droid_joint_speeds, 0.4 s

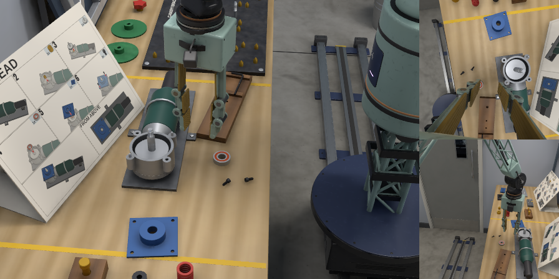R joints -41 38 107 0 34 -32, 590 490 124, 1 1 -100, 96 -28 1, 56. Torso joints 164. Camera 485 1420 889, 7 -75 -66, -100 -9 0

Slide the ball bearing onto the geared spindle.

[-0.06, 0.10, 0.27, 0.00, -0.36, 0.05, 0.68, 0.000]
